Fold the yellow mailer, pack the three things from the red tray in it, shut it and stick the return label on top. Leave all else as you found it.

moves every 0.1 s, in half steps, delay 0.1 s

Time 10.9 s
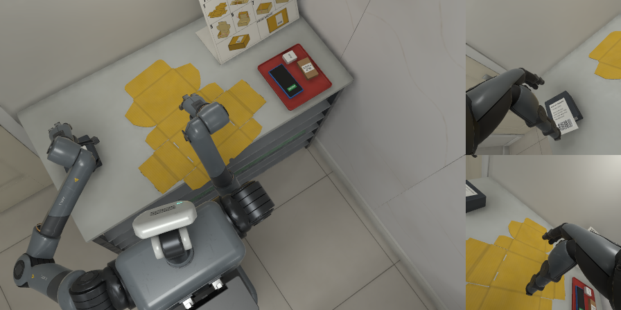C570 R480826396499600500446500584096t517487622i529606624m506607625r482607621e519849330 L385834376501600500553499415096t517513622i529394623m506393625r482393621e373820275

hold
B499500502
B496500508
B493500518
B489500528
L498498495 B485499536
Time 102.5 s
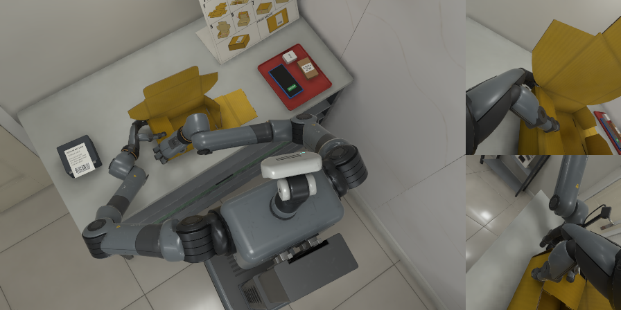C570 R459877382491599514412499452052t517513624i527581625m506582625r484582621e573828389 L444876410582529549555484418079t519502624i528406624m506406625r483405621e422806296

R497456501t497501499m500498499 L504508495t491504498
R489446508503500499500t498499499i500502499m500500499r500498500 Lt491503498
R478454523504500497500t498500499i500500499m500499500r500499500 L504506495t492501499i500500501
R475486530503502495500t497498500i500501500m500501501r500503500 Lt492501499
R481528522503502493500t501501501i500499501m500500501r500501500 Lt493498500
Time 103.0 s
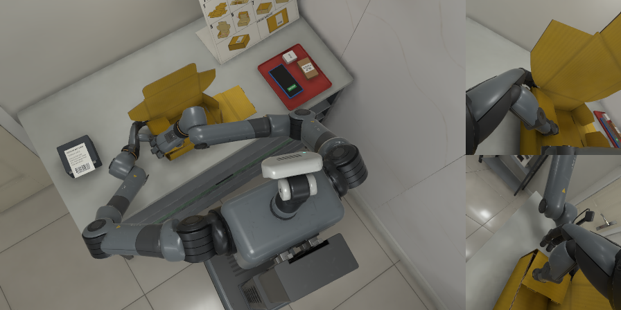C570 R456868385492598516412501453051t515514623i527581624m506580624r485579621e570825392 L444876410582530549555483418083t516505623i528405625m506406625r483407621e422806296

R490544511t502503500i500498500 Lt494497500
R495534502499500502500t502507500i500495500m500498500r500496500 Lt494496500
R499524502497500505500t501503500m500496500 Lt498495501i500499500
R500524500497500507500t501506500m500498499r500495500 Lt500491502i500502500m500502500
R499530502497500507500t501514498i500494499m500496499 L501508498t500490501r500501500
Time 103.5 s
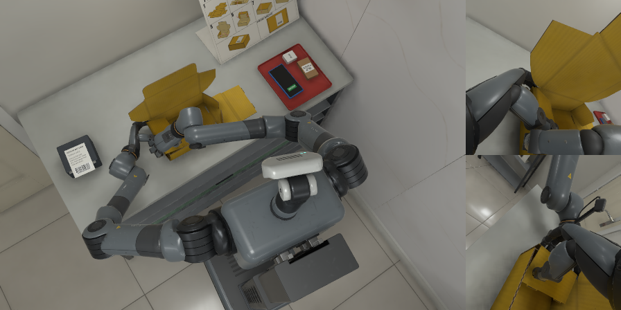C570 R454875387493598517412501453046t516516623i526577625m506578625r485577621e567825390 L444876410582529549555483418082t517504623i528405625m506406625r483406621e422806295

R499534502496500505500t502523495i499489498m500494498r500496500 Lt499491501i500503500
R497536501495500506500t502516498i500494500m500496500 Lr500501500
R496526500496500509500t501506500i500496500m500497500 Li500502500m500502500
R498518499496500509500t500503500i500494499m500496500r500497499 Lt497497500i500501500
R500516500496500509500t500504500i499492499m500495500r500498500 Lt497498500
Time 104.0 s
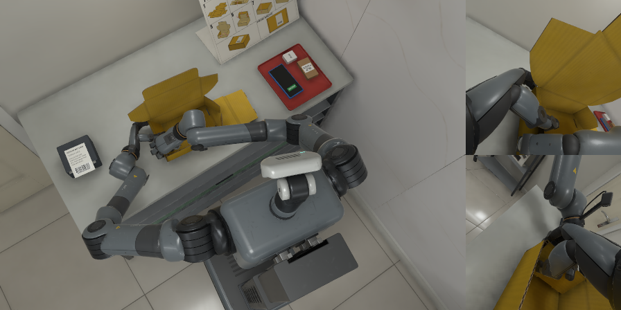C570 R453881387487598513412494453026t517530622i526571624m506573624r485573621e569828388 L444876410582529549555484418073t520498624i528408625m506408625r483406621e422806295

R497518501493500510500t500506499 Lt497500500i500499500
R497520501494500508500t501508499i499493499m500496500r500499500 L498502499
R498516499498500504500t501508498i499492498m500496499r500498500 L496500498t497501500
R495510497502500496500t500507498i499492498m500495499 L497498496
R493506497504500491500t500507498i499491498m500495499r500498500 L499496497m500499500
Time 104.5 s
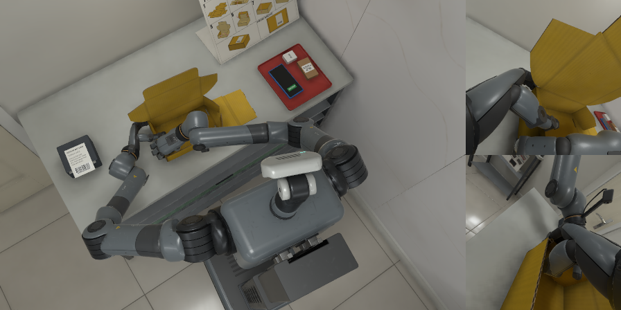C570 R452885387481598510412487454013t517537621i525565623m506567623r485570621e570830387 L444876410582529549555484418073t520498624i528407625m506409625r483406621e422806295

R494504495506500487500t500507498r500498500 L499494497
R495504496508500488500t501508498i499492498m500496499r500498500
R496504498507500490500t501509498m500497500r500498500 L500498500
R498504499504500491500t501510497i500493498m500497500r500497499 Lt498501500
R498504499504500491500t501512496i499492498m500496500 Li500499500
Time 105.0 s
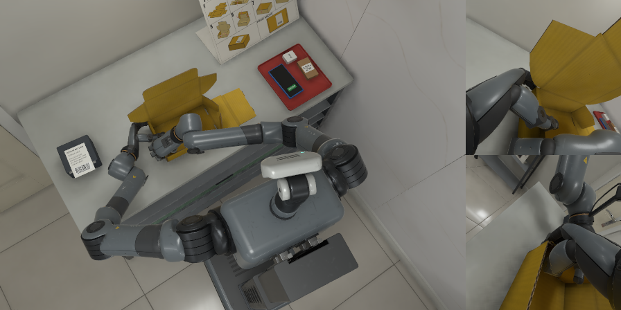C570 R451885386490598515412498453005t516539621i525560622m506562623r486567621e565828386 L444875409582529549555484418074t518498624i528407625m506408625r483406621e422805295

R496504498504498491500t502514495i499491498m500496499r500498500
R496504498504498491500t502515494i499490497m500495498
R498506499503500493500t502517493i499489496m500495498r500498500
Rt502519493i499489496m500495498r500498500
R500504500501500498500t502520492i499489496r500497499 Lt499499500i500501500
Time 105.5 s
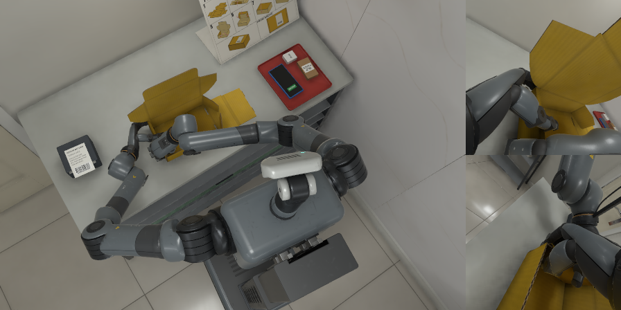C570 R451885386497598518412506453004t516538621i525559623m506560623r486564620e561826387 L444875409582529549555484418075t518499624i528406625m506408625r483406621e422805295

R500504500502500496500t503521491i499488496m500494498
R498504499503500495500r500498500
R498504499503500495500
hold
R498504499502498496500r500498500 Lt499500499
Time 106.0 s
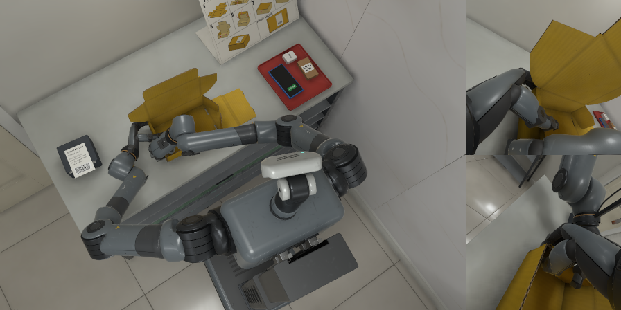C570 R451885386500598520412509454004t516539622i525559623m506560623r486561620e560825386 L444875409582529549555484418074t518499624i528407625m506408625r483406621e422805295

R500504500502498496500
R500504500502500496500
hold
Rt502521491r500498500
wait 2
L500504500
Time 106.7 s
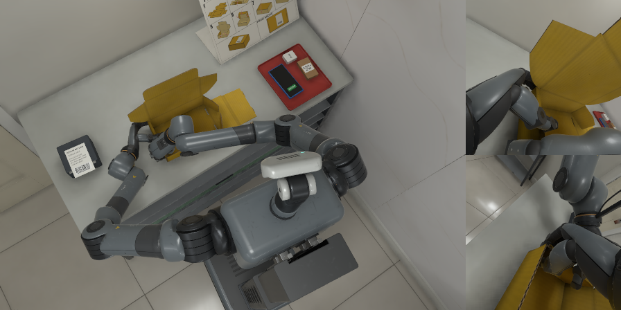C570 R451885386502598521412512454004t516538622i525559623m506559623r486560620e559825386 L444875409582529549555484418074t518498624i528407625m506408625r483406621e422805295

Rm500494497r500497499 L500510500
R500504500498500504500 L500514500
R502502501497500507500 L501514498
R502502501496500509500 L501516498
R501500503497500507500 L501518498t496501500i500499500m500497500
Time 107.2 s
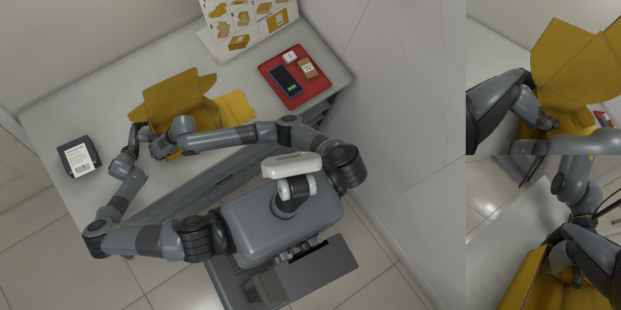C570 R451885386498598519412508453004t516538622i525559623m506559623r486560621e560825386 L444877410582529549555484418075t521499624i528407625m506408625r483406621e422806296

L501518498t495501500
R499500502499500502500t503522491i499487496m500492497 Lm500498500
Rt502519492i499489496m500493497 Lr500499500
Rt502513495i500492497m500495498r500498499 Lt494500500
Ri500492497 Lt492500500
R499502502498500504500 L501516498
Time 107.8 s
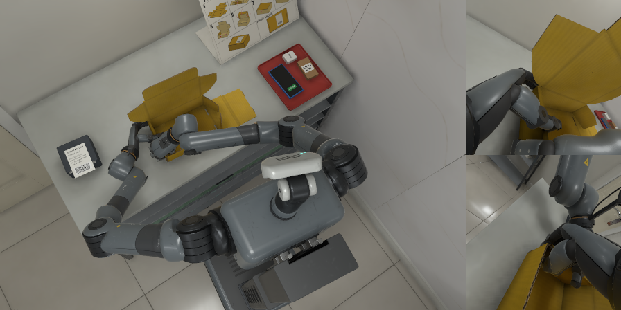C570 R451885386496598518412504453004t516538622i525559623m506559623r486560621e562826387 L443877410582529549555483418079t524502624i528406625m506406625r483406621e422806296

R501502503497500507500t501514495 L501520498t490499500
R501502503496500509500 L502522496t489498500
R501502503495500506500 L502524496
Ri500493498m500494498 L502524496t487496500
R499500502499500502500t501511496i500494498m500496498r500498499
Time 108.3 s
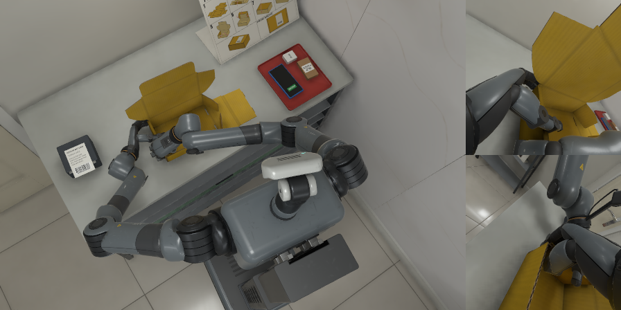C570 R451885386490598515412498453005t516538622i525559623m506560623r486560621e564827386 L443878410582529549555483418081t525504623i528406625m506406625r483405621e422807297

Rt500504499i500498499m500498499r500499500 Lt485495500
Rt500499500i500501500m500501500r500501500 Lt484494500
Rt500499500i500501500m500501500r500501500 Lt483493500
Rt500498500i500502500m500502500r500502500 Lt481493500
Ri500501500 Lt481493499
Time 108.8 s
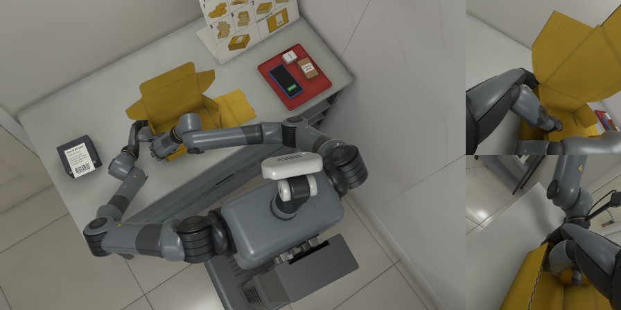C570 R451885386489598514412497453008t515536622i525560624m506561624r486562621e565828386 L443878410582529548554482418081t524503624i528406625m506406625r483405621e422806297

Lt481492499r500501500
Rm500499500 Lt481492499
Lt481492499
hold
R498500504i500499500
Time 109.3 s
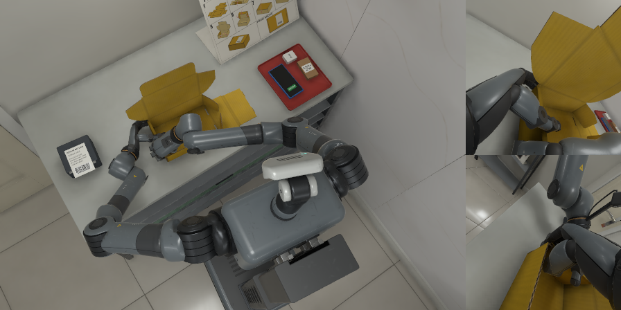C570 R452885386489598515412497453010t515535622i525561624m506562624r486563621e565828386 L444878410582529548555482418080t521502624i528406625m506406625r483405621e422806297

Ri500498500
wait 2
Rm500499499
Ri500498499
R495504506
hold
